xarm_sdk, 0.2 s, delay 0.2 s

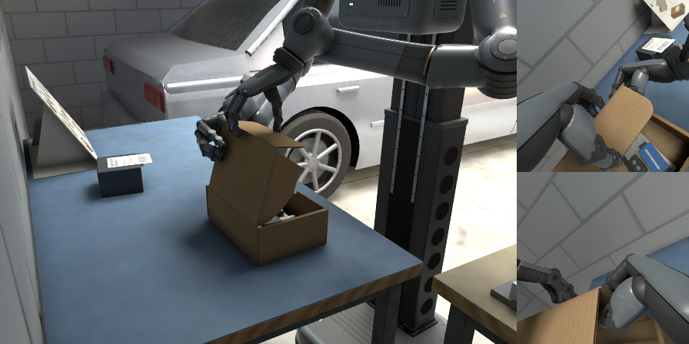R 556 4 992, 20 94 -28, 98 -21 0, 14, tips 13 18 124, 23 47 124, 6 50 124, -13 51 123. L 501 55 1037, 2 0 -100, -93 36 -2, 71, tips 17 -1 123, 28 -91 124, 6 -87 124, -16 -86 121. Base. Camera 976 830 1306, -49 -79 -38, -85 53 -1
right.set_servo_cartesian([555.7, 4.3, 991.8, -179.8, -73.6, 77.8])
right.set_gripper_position(124)
right.move_thumb(13.2, 18.2, 124.4)
right.move_index(23.5, 47.4, 123.9)
right.move_middle(5.6, 50.0, 123.9)
right.move_ring(-12.9, 50.7, 122.5)
left.set_servo_cartesian([500.8, 54.9, 1037.1, -178.7, 0.2, -111.0])
left.set_gripper_position(631)
left.move_thumb(16.6, -1.0, 123.3)
left.move_index(27.6, -90.6, 124.2)
left.move_middle(5.6, -86.8, 124.2)
left.move_ring(-16.1, -86.4, 120.9)
base.move(0.0, 0.0, 0.0)

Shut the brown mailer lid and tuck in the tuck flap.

right.set_servo_cartesian([560.1, 2.9, 993.1, -178.9, -73.6, 76.6])
right.set_gripper_position(0)
right.move_thumb(17.0, 28.9, 123.3)
right.move_index(23.4, 49.3, 124.5)
right.move_middle(5.6, 51.1, 123.9)
right.move_ring(-12.8, 46.5, 120.6)
left.set_servo_cartesian([499.9, 55.5, 1029.4, -179.0, 0.5, -111.2])
left.set_gripper_position(485)
left.move_thumb(16.7, -15.3, 123.8)
left.move_index(26.7, -80.4, 124.9)
left.move_middle(5.6, -84.9, 124.2)
left.move_ring(-15.2, -81.1, 120.9)
